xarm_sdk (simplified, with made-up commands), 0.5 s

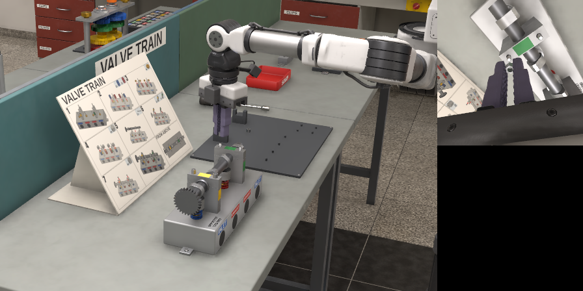R 649 271 1044, 0 -1 -100, -90 43 -1, 9. Base. Camera 146 1753 1671, 30 -87 -39, -94 -34 3
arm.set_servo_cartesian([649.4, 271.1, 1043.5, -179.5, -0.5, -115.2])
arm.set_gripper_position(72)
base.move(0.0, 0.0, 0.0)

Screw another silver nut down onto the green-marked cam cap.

arm.set_servo_cartesian([651.2, 269.9, 1024.7, -179.5, -0.5, -115.2])
arm.set_gripper_position(4)
base.move(0.1, 0.1, 0.0)
